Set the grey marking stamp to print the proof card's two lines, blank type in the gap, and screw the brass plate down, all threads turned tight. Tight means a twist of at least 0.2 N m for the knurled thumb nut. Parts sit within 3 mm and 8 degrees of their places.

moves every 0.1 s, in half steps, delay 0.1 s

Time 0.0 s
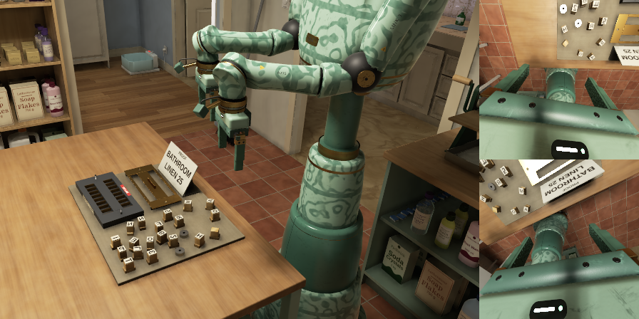C529 R481632560499600500465500594110e547577590 L501632488501600500465500594110e573574488

hold
Le500500483
L500498500e498498456
L500498500e497494437
Le493488432
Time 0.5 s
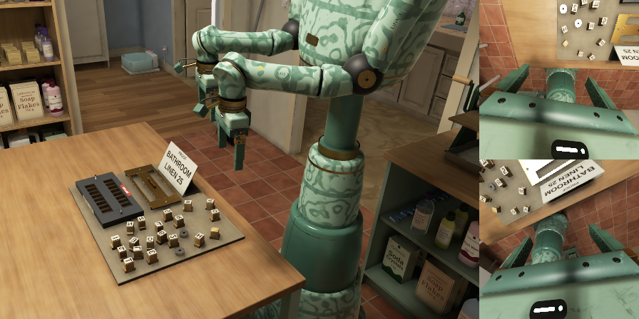C529 R481632560499600500465500594110e547577590 L500632488501600500465500594110e572573481

Le489484433
Le484478433
L499498503e481474435
Le478470438
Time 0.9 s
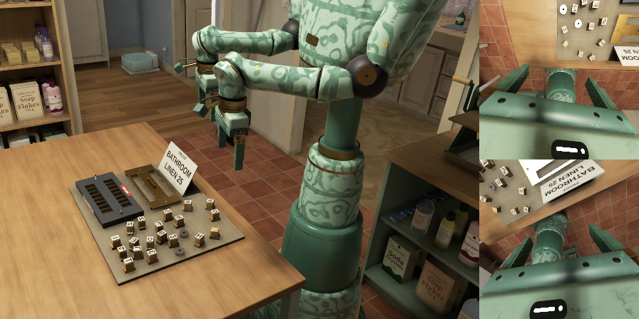C529 R481632560499600500465500594110e547577590 L500632488501600499465501594110e569569467

Le477466442
Le474460446
Re497500508 Le474464456
Re484502534 L502500499
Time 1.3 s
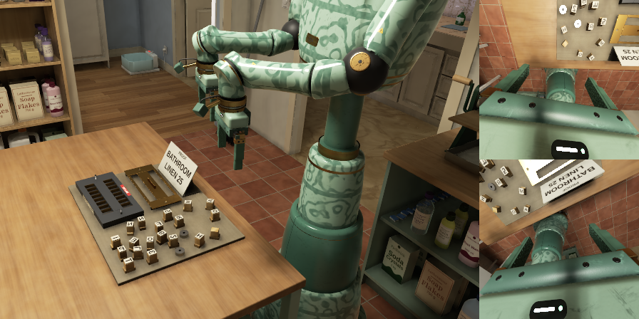C529 R481632559499600500465500594110e547577590 L500632488501600499465501594110e563561456

Re469500557
Re460496567
Re454490568
Re450486565
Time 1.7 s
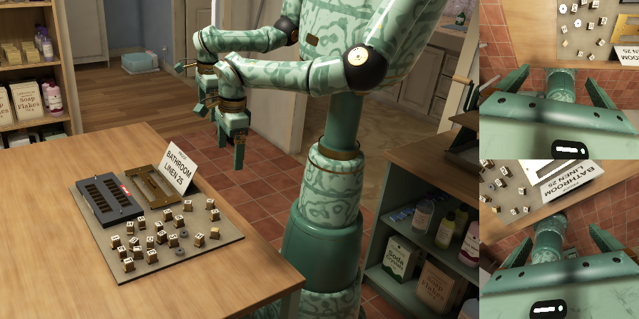C529 R481632559499600500465499594110e539576603 L501632488501600500465500594110e563561456

R500498500e445480563
Re443474557
Re441468551
Re439464546
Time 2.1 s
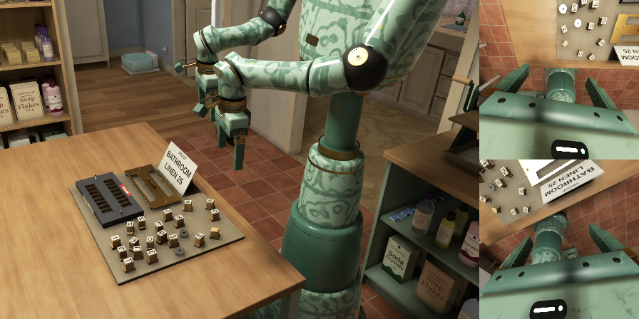C529 R481632559499600500465499594110e527571615 L501632487501600500465500594110e563561456

Re438460539
Re440456532
Re441454525
Re442452521
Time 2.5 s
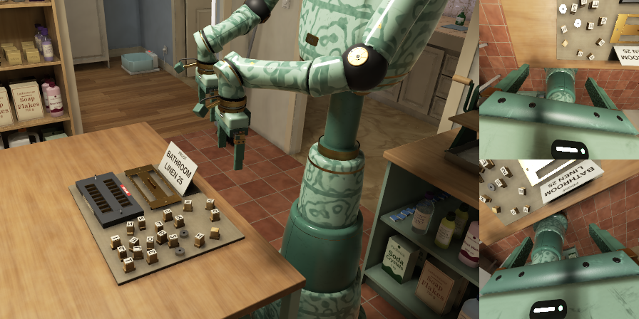C529 R481632559499600500465499594110e514562622 L501632487501600500465500594110e563561456

R499498503e448454514
R500488504500500500500e464464512 L504490494
R499472503 L507476484
R500446504 L514454469
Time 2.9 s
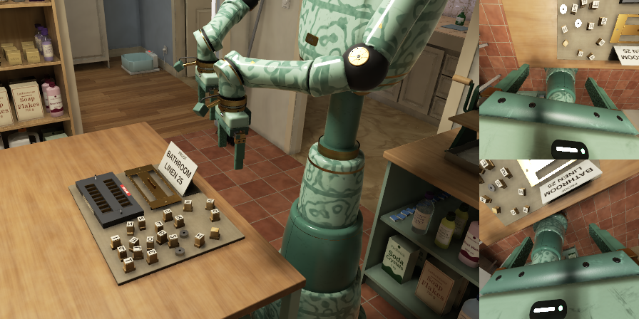C529 R481630560499600500465499594110e507555624 L501630486501600500465500594110e564560454

R498422505 L520434453
R497406508 L524418441
R495398509 L524412437
R495392510 L526408434
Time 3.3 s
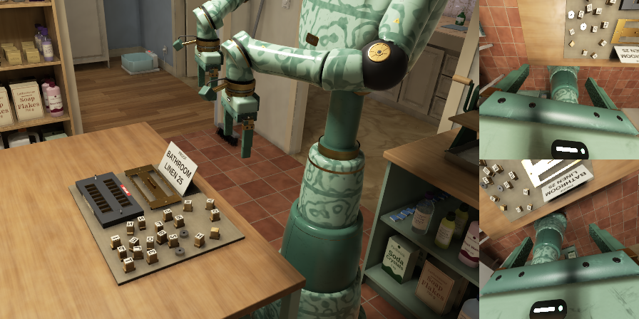C529 R480611561499600500465500594110e502548630 L506614475500600500465500594110e570554441

R497390510 L526406434
R497390510 L526406434
R495390509 L526406434
R495388509 L527404433
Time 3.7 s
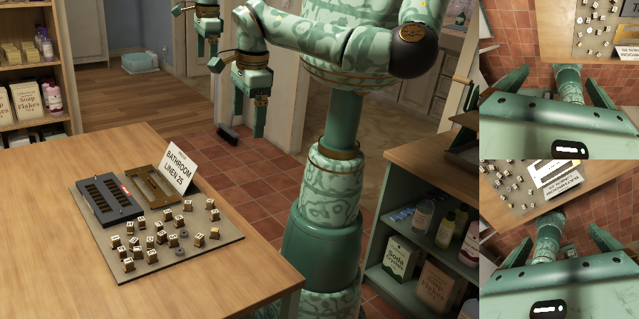C529 R479591563499600500465500594110e497539633 L510596463500600500465500594110e574546431

R495390509 L527406433
R497398510 L526406434
R497408510 L526406434
R498432507 L525412438
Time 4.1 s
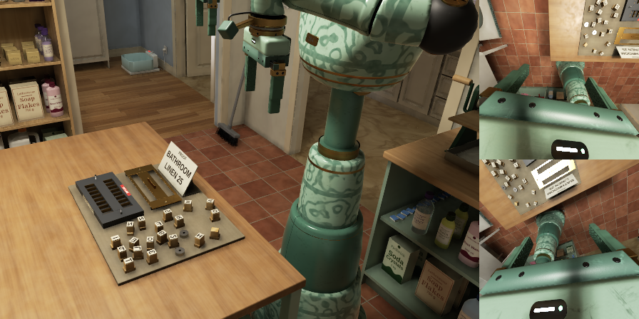C529 R479566565499600500465500594110e491522636 L516574447500600500465500594110e582528418

R499454503e491474499 L523420444
R498478501e496494495 L516442459
R498492501e499500498 L509462475
L504482488
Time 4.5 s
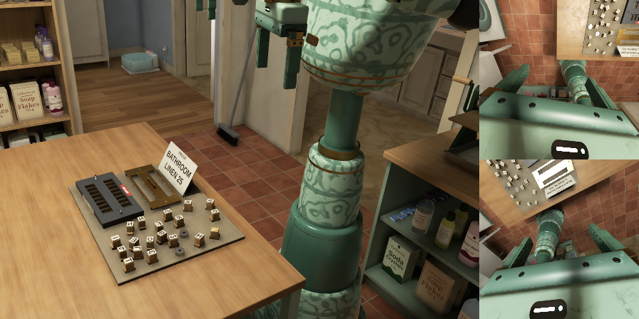C529 R478560566499600500465500594110e490519636 L520561438500600500465500594110e586520414

L502494495
hold
hold
hold
B501498506
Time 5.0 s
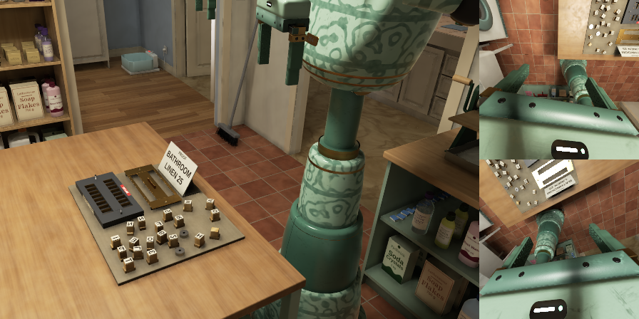C529 R478560566499600500465499594110e490519636 L520560437501600500465500593110e587519414

B502495517
B503491531
B505486543
B507483555
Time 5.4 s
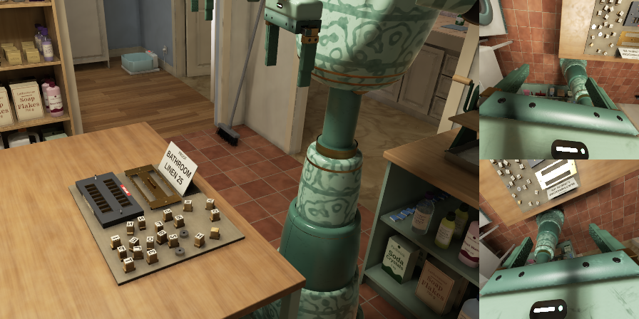C529 R475560560499600500457499590110e480519631 L527560435501600500457500590110e595519418

B508481564
B509479570
B509477575
B509476577
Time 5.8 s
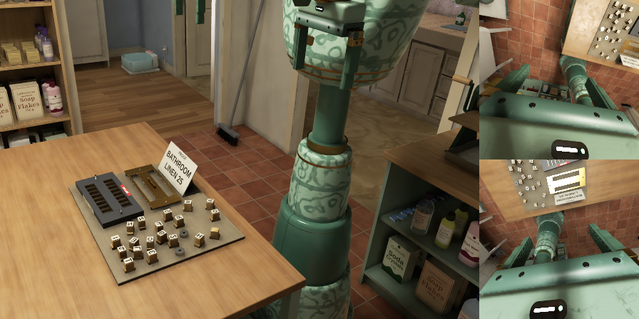C529 R467560544499600500440499580110e458519614 L544560432501600500439500579110e615519430

B510477575
B509478572
B508480566
B507482558
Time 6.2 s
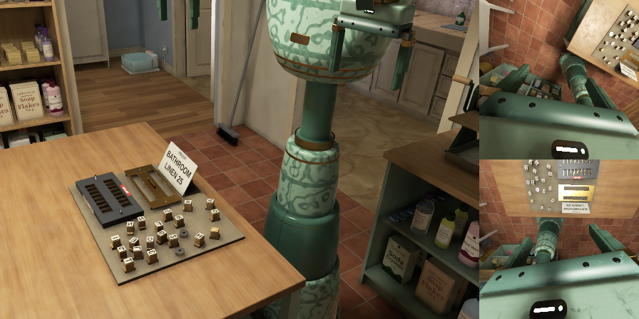C529 R463560527499600500424500565110e440519593 L562560434501600501424500565110e632519446

B506485547
B504489535
B503493522
B501497509
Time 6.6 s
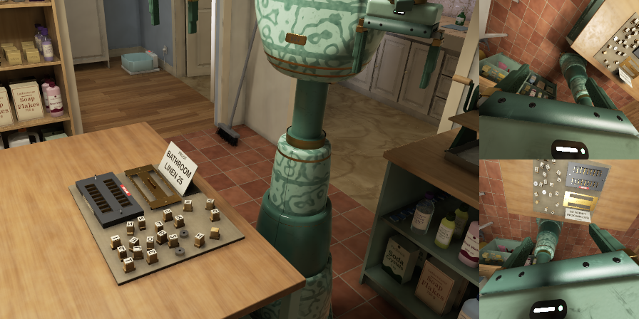C529 R462560517499600500417499556110e432519581 L570560436500600501417500556110e639519456

hold
hold
hold
hold
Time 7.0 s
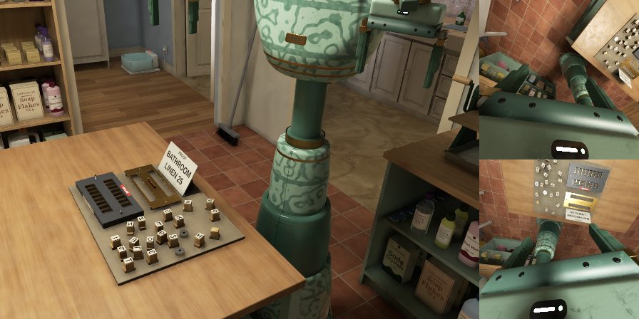C529 R463560517499600500417499556110e431519581 L571560436500600501417500556110e639519456

hold
R500502500 L500502500
R500506500e498498501 L501506502e502500499
R503512501e496496501 L501512502e504502499
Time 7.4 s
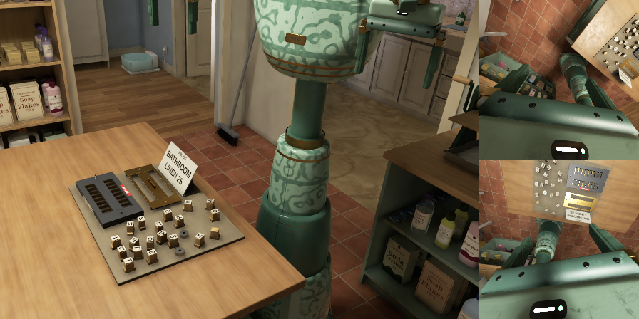C529 R462561517499600500417499556110e431519581 L571561436501600501417500556110e639519456

R501518502e494502502 L500518500e503508497
R501526502e496512501 L500526500e503516497
R498532501e496520501 L500532500e504524499
R500536500e498524501 L500538500e502530499
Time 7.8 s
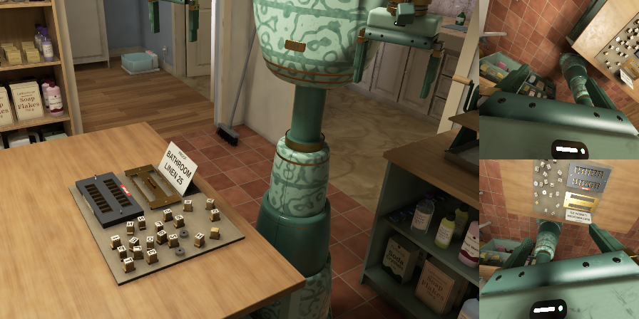C529 R463567517499600500417499556110e431521581 L571567436501600501417500556110e640522455

R500544500e498528501 L501544502e502534499
R500550500e498534501 L501550502e503538501
R501548502e498534501 L501548502e503536501
R501540502e498532501 L500540500e502534499
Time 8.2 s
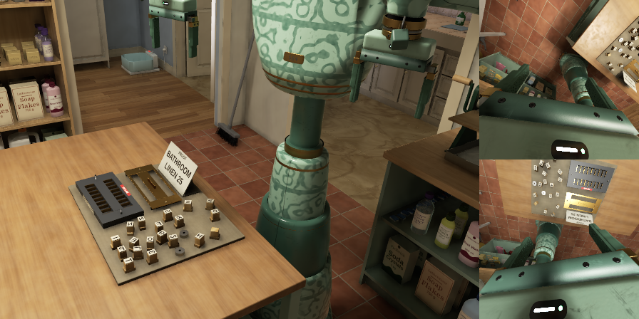C529 R463577517499600500417499556110e430528581 L571577436501600501417500556110e640530455

R500536500e497532499 L500536500e502534499
R500542500e497536499 L501542502e502538499
R500546500e498538501 L501546502e502542499
R501546502e498540501 L500544500e500542500
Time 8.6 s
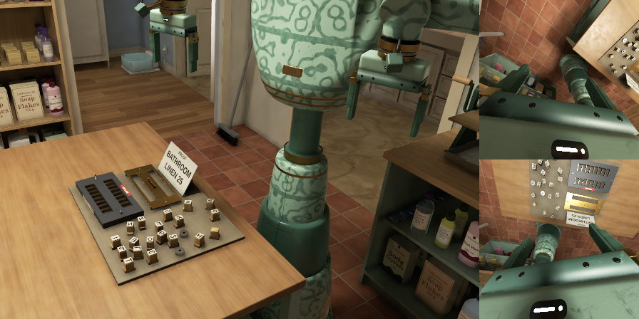C529 R462586517499600500417499556110e430535581 L571586436501600501417500556110e640538455

R501538502e498536501 L500540500e500538500
R501536502e499534498 L500536500e500534500
R500534500e499530498 L501534502e502532499
R500534500e497530499 L501534502e501532497
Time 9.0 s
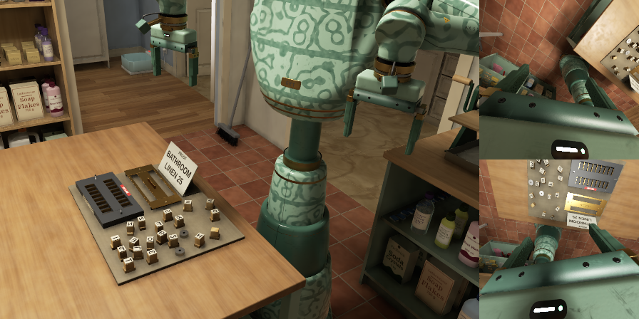C529 R463594517499600500417499556110e430541581 L571594436501600501417500556110e640544455

R500540500e497536499 L500540500e501538497
R501546502e497542499 L500546500e499544498
R500542500e497540499 L502544499e501544497
R500542500e497540499 L502542499e501542497
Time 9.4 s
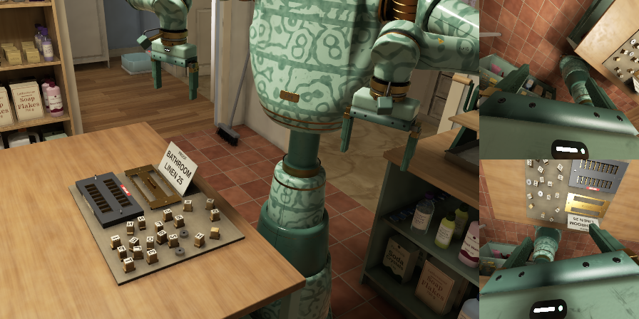C529 R462604517499600500417500556110e429551581 L571604436501600501417500556110e640555455

R501546502e497542499 L500544500e499542498
R501544502e497542499 L501544502e499542498
R500544500e497542499 L501544502e501542497
R500546500e497542497 L500546500e501544497
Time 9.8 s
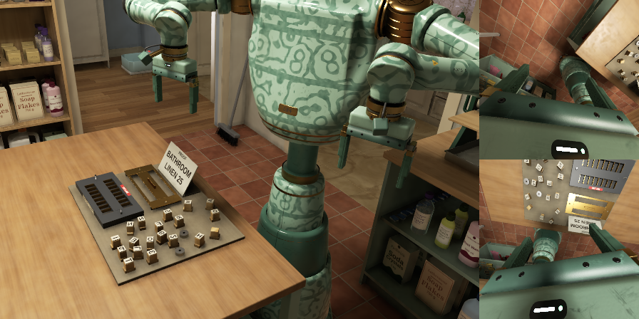C529 R463613517499600500417500556110e429560581 L571613436501600501417500556110e641564454

R500548500e497542497 L500548500e499546498
R500544500e497540497 L500544500e499542498
R501538502e497538497 L501538502e501538497
R501540502e497540497 L501540502e500540496
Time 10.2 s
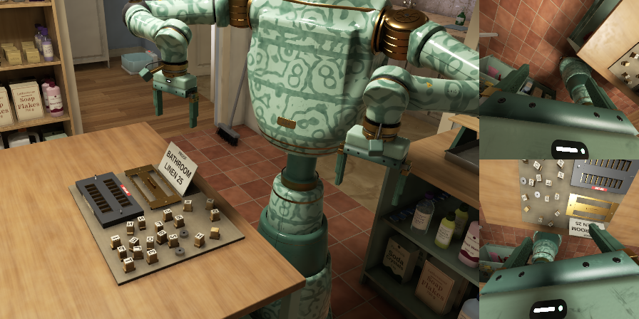C529 R463623517499600500417500556110e428569580 L571623436501600501417500556110e641573454

R501548502e497544497 L501548502e499544496
R500544500e497540497 L500544500e499542496
R500540500e497538497 L500540500e500540496
R500544500e496540495 L500542500e500542496
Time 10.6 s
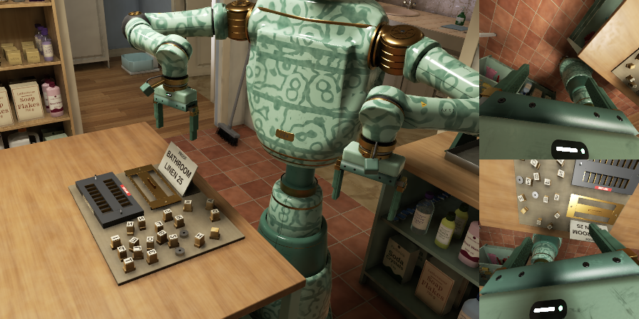C529 R463632517499600500417500556110e427577580 L571632436501600501417500556110e641582453

R501546502e496544495 L500546500e500544496
R500544500e494544496 L500546500e500544496
R500542500e494542496 L501544502e500544496
R501546502e494542496 L501546502e500544496
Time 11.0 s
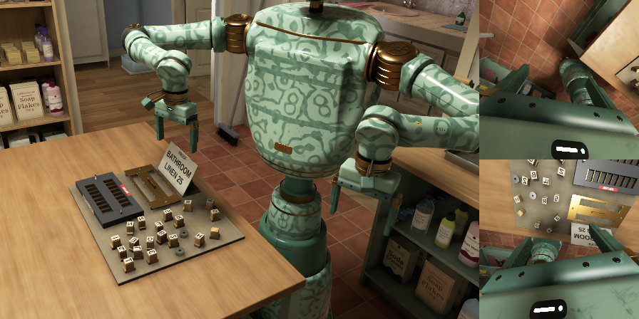C529 R463642517499600500417500556110e426587579 L571642436501600501417500556110e641591452

R501548502e494542496 L500546500e500544496
R500542500e494540496 L500542500e500542496
R500540500e494538496 L500540500e500540496
R500536500e494534496 L501536502e500536496
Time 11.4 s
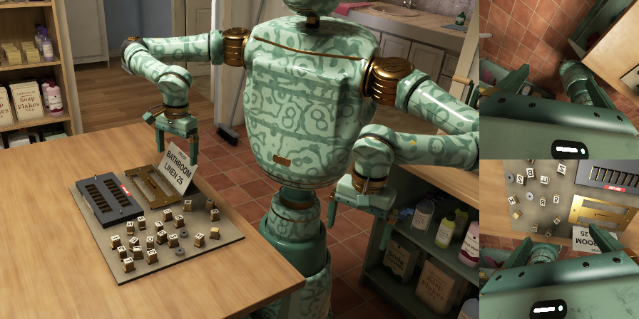C529 R463652517499600500417500556110e425595578 L571652436501600501417500556110e641600451

R501532502e494532496 L501532502e500534496
R501526502e494528496 L501526502e500532496
R501520502e494520496 L500520500e500524496
R500512500 L501512502e501514497
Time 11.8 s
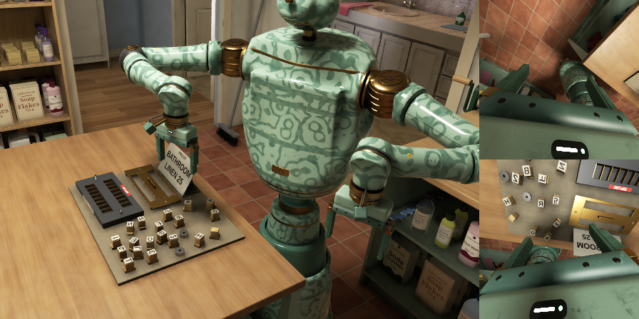C529 R463658517499600500417500556110e423601578 L571658436500600501417500556110e641607450

hold
hold
hold
hold
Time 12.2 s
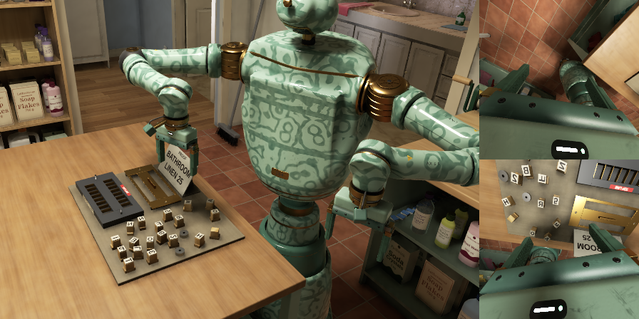C529 R463658517499600500417500556110e423601578 L571658436500600501417500556110e642607450

R510510498500490500460
R524520495500476500460
R542538492500456500460
R559556485500438500460 L502500499
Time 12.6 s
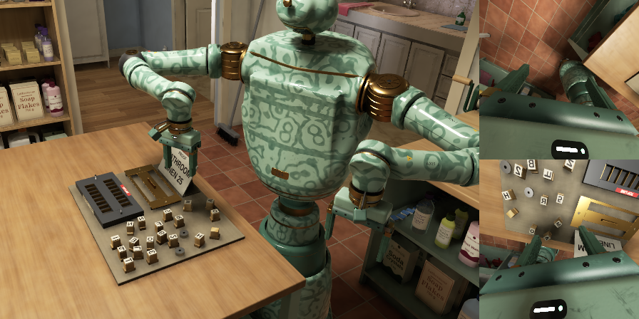C529 R467662516499600500409499541065e424605573 L571658436501600501417500556110e642607450

R573568482500422500468
R579572482500416500500
R577566483499420498500
R567558484499428498500
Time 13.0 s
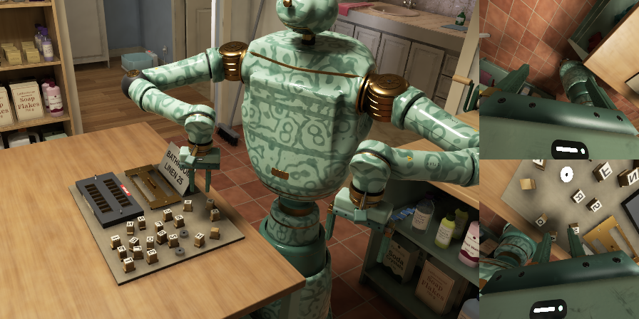C529 R483677512500600500401500484033e429617560 L571658436501600501417500556110e642607450

R549544489499446498500
R532532494500466500500
R514516497498486501500
hold
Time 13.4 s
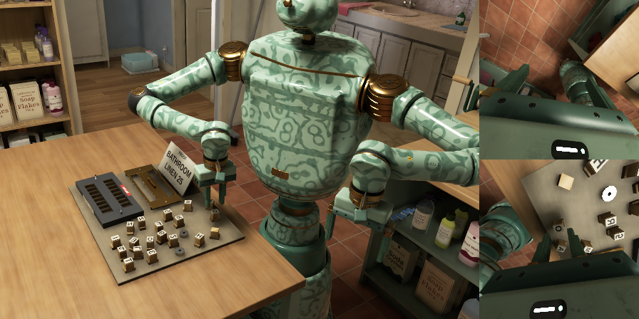C529 R490684510500600500410500457033e434624554 L571658436501600501417500556110e642607450

R501500502500500500500
hold
hold
R497506503499498498500
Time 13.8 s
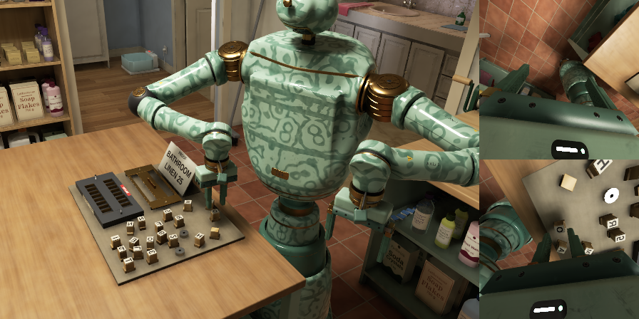C529 R491684510500600500410500457033e434624554 L571658436501600501417500556110e642607450

R495514504
R497528503500498500500
R499538503
R501530502
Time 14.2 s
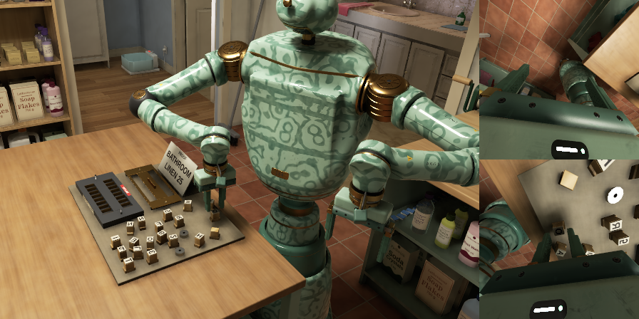C529 R490689511500600500410500455033e434626556 L571658436501600501417500556110e642607450

R500516500
hold
hold
hold
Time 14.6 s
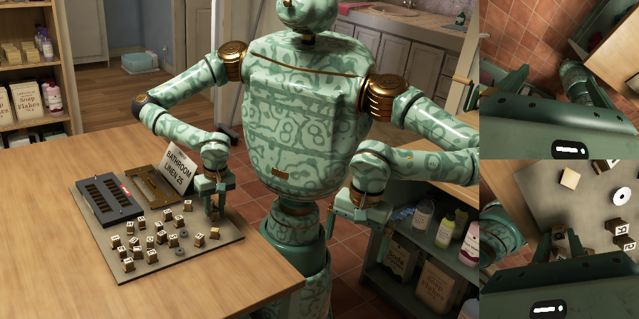C529 R490692511500600500411500455033e435629556 L571658436501600501417500556110e642607450

R501498502500500500477
hold
R500500500
hold
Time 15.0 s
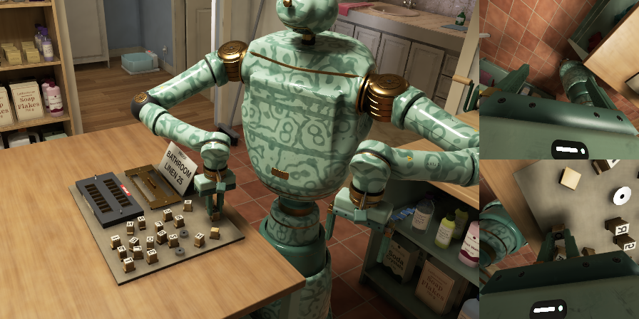C529 R490692511500600500411500455020e435629556 L571658436501600501417500556110e642607450

R500492500
R500476500
R501462502
R501452502
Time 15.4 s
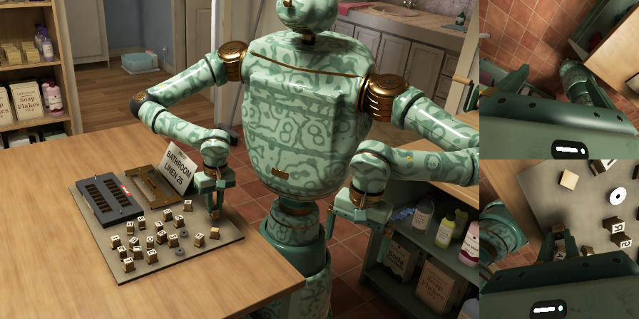C529 R490688511500600500411500455020e434626556 L571658436501600501417500556110e642607450

R494452502
R483456507e485476512
R461466515500498500500
R433480526500496500500
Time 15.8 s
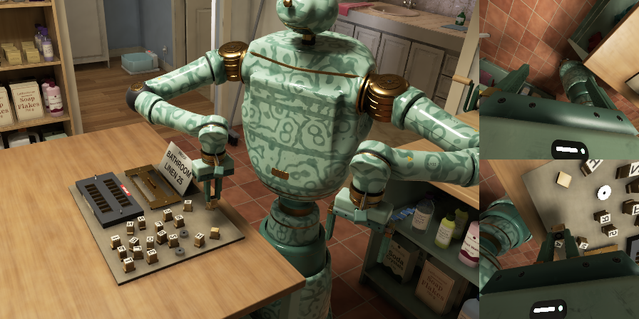C529 R486678512500600500411500455020e430620559 L571658436500600501417500556110e642607450

R414492532500496500500
R401498539500496500500
R396500541500494500500
R395500539501494502500
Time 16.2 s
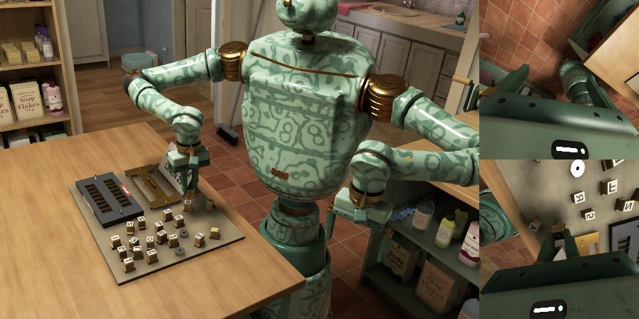C529 R466677520501600500413501451020e425616580 L571658436500600501417500556110e642607450

R395500539501494502500
R397500539
R393498540500496500500
R394498542500494500500
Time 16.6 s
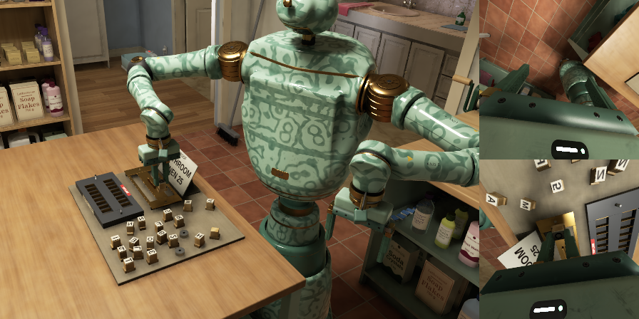C529 R443677528501600500414501448020e425612597 L571658436500600501417500556110e642607450

R396500541501494502500
R395500539501494502500
R399500538
R407500537499496503500
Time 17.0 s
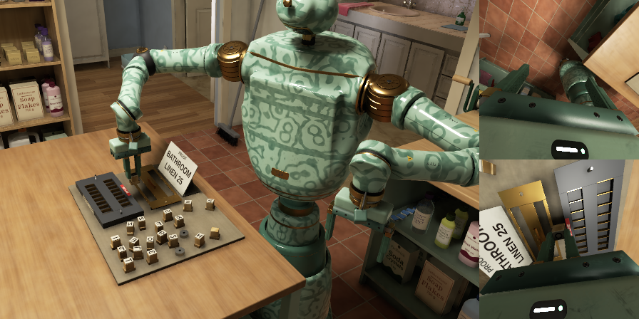C529 R421677537501600500417501445020e427608607 L571658436500600501417500556110e642607450

R426504529499496503500
R450512520
R473514508500498500500
R489508504
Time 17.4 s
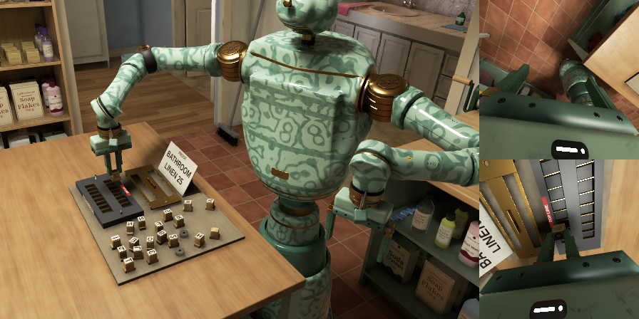C529 R409680541501600500418500443020e427608609 L571658436501600501417500556110e642607450

R498502501
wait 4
R502498499
hold
hold
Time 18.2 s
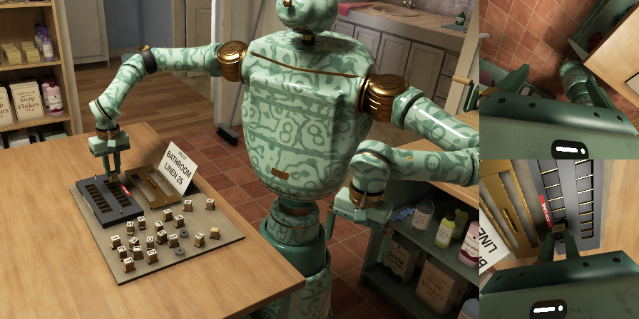C529 R409680541500600500418500443020e427608609 L571658436501600501417500556110e642607450

hold
R495500498
R490504497
R491514499
R497524499
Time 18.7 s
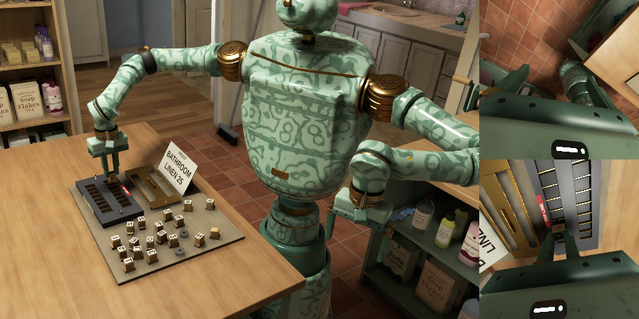C529 R407681541501600500418500443020e427609608 L571658436501600501417500556110e642607450

R500528500
R501530502
R501528502
R501524502
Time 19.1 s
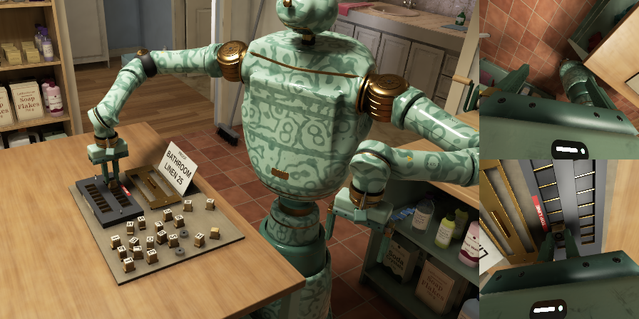C529 R407687541501600500418501443020e427611606 L571658436501600501417500556110e642607450

R500514500
hold
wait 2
R500504500500500500512
hold
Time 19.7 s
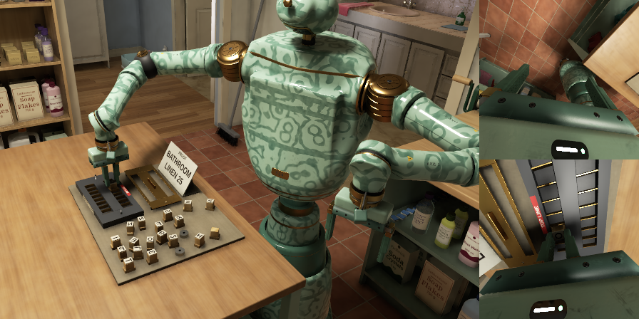C529 R407689541500600500418500443020e427611606 L571658436500600501417500556110e642607450

hold
hold
R503486501
R502468499
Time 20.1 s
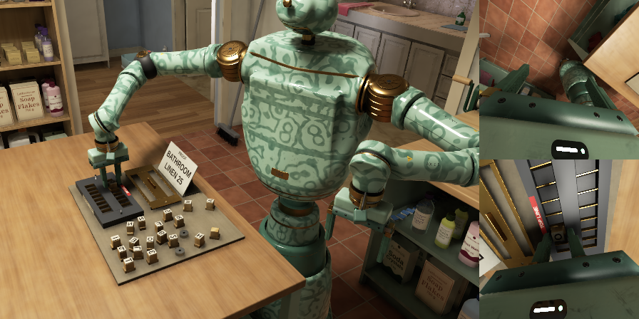C529 R407689541500600500418500443032e427611606 L571658436501600501417500556110e642607450

R502464493
R505474481
R513486456
R521494429
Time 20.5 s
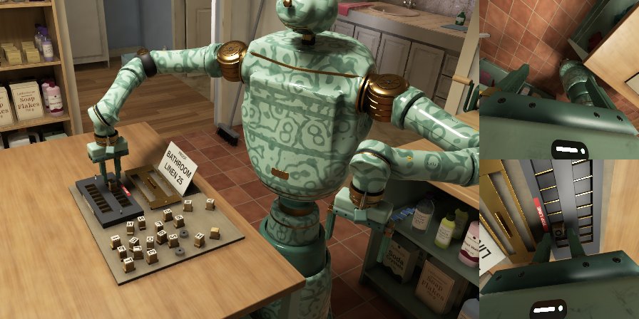C529 R408683538500600500418500443032e426611604 L571658436501600501417500556110e642607450

R528498407
R533498392e490518405
R535500387
R536498385
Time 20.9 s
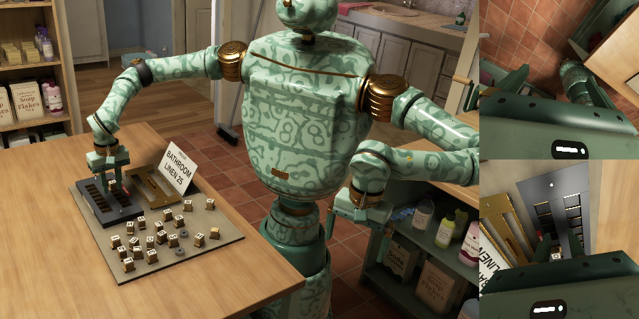C529 R414683517501600500418501443032e425615584 L571658436501600501417500556110e642608450

R537498387498498501500
R535498387
R532500391
R531500398
